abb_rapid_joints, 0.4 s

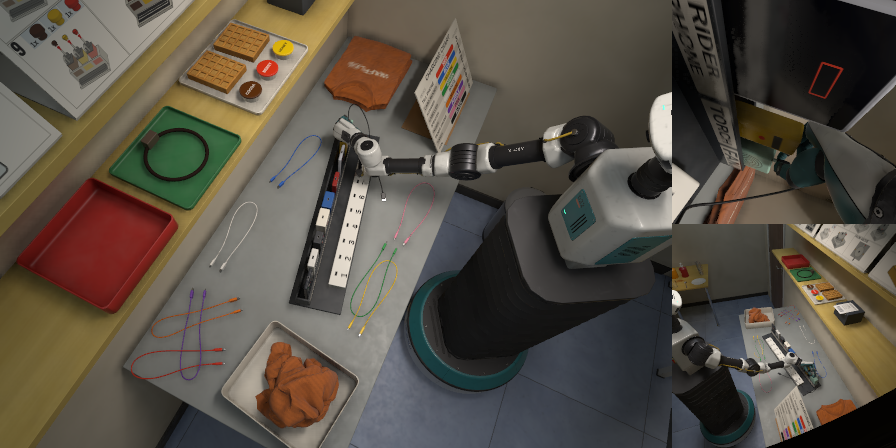R joints 36 20 31 -68 -47 28, 546 -601 118, -27 -88 -40, 95 -31 3, 0, tips 15 39 124, 16 55 125, 7 46 62, -10 43 56, -22 42 51. Torso joints 441. Base. Camera 694 425 1352, -5 -45 -89, -100 8 2
MoveAbsJ [36.5,20.1,31.1,-67.6,-47.1,27.5], vmax, fine, tool0;
g_MoveTo 0.0;
Set_thumb [15.0,38.9,124.1];
Set_index [16.2,54.8,125.0];
Set_middle [6.8,45.5,62.4];
Set_ring [-9.8,42.6,56.2];
Set_little [-22.2,42.0,51.1];
Set_torso [440.9];
Set_base [0.0,0.0,0.0];

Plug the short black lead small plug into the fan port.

MoveAbsJ [37.1,20.0,26.3,-74.5,-46.9,39.3], vmax, fine, tool0;
Set_thumb [18.7,59.6,115.7];
Set_index [20.6,33.7,114.8];
Set_middle [6.8,45.5,62.3];
Set_ring [-10.0,43.0,56.6];
Set_little [-21.0,41.9,51.2];
Set_base [0.0,-0.1,0.0];
